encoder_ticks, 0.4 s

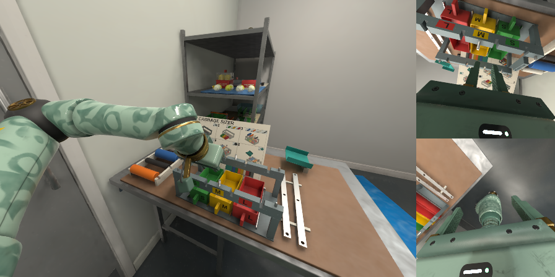R joints 151 58 -111 100 -112 135 -159, 453 -331 314, 0 0 -100, -50 -87 0, 110. L joints 130 50 -98 130 -134 96 -129, 508 180 229, 61 -3 -80, 4 100 0, 26. Torso joints 235. Base. Head 25 25. Camera 194 40 482, 82 38 -42, 42 -91 0
3767,2708,784,3181,771,3586,234,110,3524,2618,928,3527,519,3145,575,26,235,0,0,2048,2334,2334

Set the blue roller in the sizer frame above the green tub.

3766,2707,784,3181,772,3585,235,110,3524,2618,928,3527,519,3145,575,26,235,45,12,2049,2334,2334
